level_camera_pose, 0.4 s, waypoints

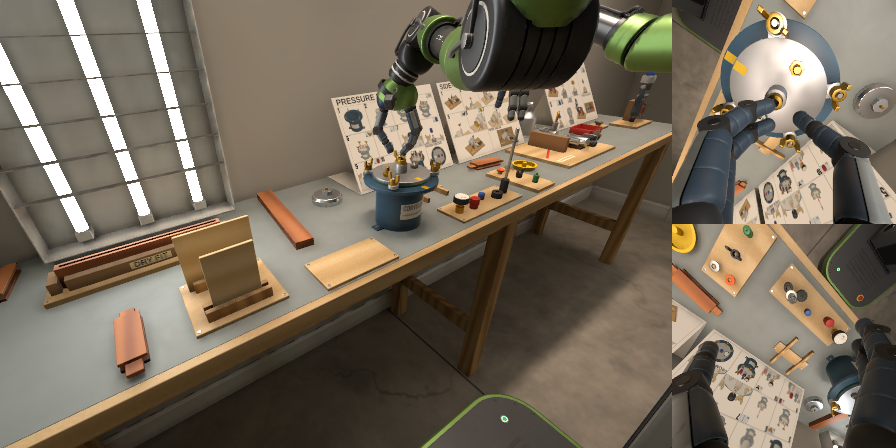R 447 186 903, 0 100 0, -15 0 -99, 126, tips 0 -80 142, 12 79 144, -12 79 144. L 137 234 761, 7 100 -3, -89 7 44, 18, tips 0 18 145, 12 -18 147, -12 -16 146. Base. Camera 428, -2 50 87, 100 4 0
R612546476500600500485500401126t500500500i500500500m500500500 L534558440507600497411507544018t500500500i500500500m500500500 B500500500

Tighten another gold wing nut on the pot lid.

Rt500499500 L550558437507600501402507483018t500500499i500500499
